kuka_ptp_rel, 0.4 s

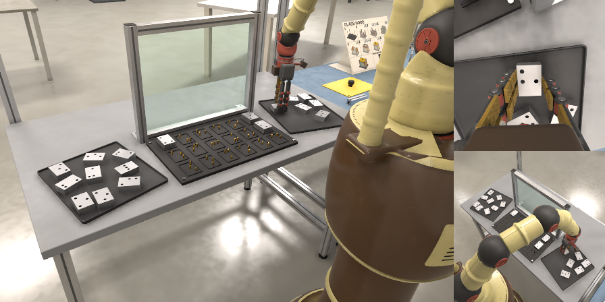R joints -3 45 28 74 0 32 -84, 678 37 41, 0 0 -100, 100 -5 0, 41. Torso joints 358. Base. Camera -526 680 648, 80 -28 -54, -31 -95 4

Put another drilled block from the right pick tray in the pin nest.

PTP_REL {A1 -0.03, A2 -2.09, A3 -0.34, A4 1.13, A5 -0.01, A6 1.30, A7 0.04}
GRIP(31.4)
